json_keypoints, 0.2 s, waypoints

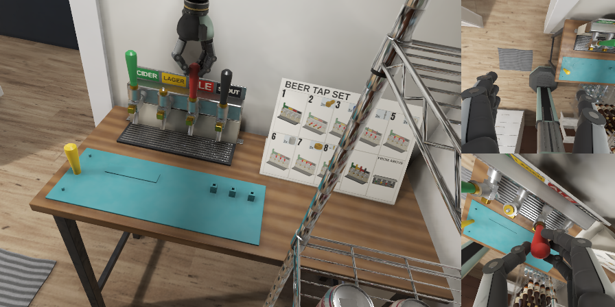R 646 -362 281, -1 0 -100, 59 -81 -1, 27, tips 0 -19 145, 23 14 145, 0 25 147, -23 13 145. L 537 144 543, 0 0 -100, 0 -100 0, 126, tips 0 76 145, 23 -74 147, 0 -74 147, -23 -74 147. Base. Camera -111 -552 671, 75 5 -66, 17 -98 12
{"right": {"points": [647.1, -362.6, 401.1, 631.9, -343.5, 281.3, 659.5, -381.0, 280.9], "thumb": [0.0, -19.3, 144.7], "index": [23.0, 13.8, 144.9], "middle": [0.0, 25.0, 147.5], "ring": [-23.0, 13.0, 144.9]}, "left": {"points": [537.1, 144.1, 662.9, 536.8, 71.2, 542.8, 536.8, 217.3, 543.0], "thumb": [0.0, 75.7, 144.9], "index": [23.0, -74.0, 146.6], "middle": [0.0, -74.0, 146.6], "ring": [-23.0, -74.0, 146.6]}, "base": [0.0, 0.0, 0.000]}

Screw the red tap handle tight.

{"right": {"points": [646.7, -362.7, 401.1, 635.9, -349.9, 281.3, 654.6, -375.0, 281.0], "thumb": [0.0, -16.8, 143.7], "index": [23.0, 13.5, 144.8], "middle": [0.0, 18.5, 145.4], "ring": [-23.0, 13.8, 144.9]}, "left": {"points": [537.0, 144.2, 663.0, 536.6, 71.3, 543.0, 536.6, 217.4, 543.1]}, "base": [0.1, 0.0, 0.000]}
